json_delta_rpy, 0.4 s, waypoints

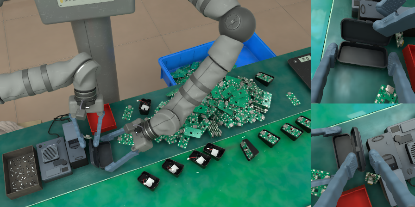R 456 -74 77, 43 -12 -89, -6 -99 11, 24. L 483 -22 22, 0 -82 -58, -100 1 0, 96. Camera 940 1 940, -55 16 -82, 24 97 3

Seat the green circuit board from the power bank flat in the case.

{"right": {"position": {"x": -11.2, "y": 3.6, "z": -0.2}, "rotation": {"roll": 6.2, "pitch": 1.1, "yaw": 2.5}}, "left": {"position": {"x": 0.0, "y": -0.4, "z": 0.0}, "grip": 0.74}}
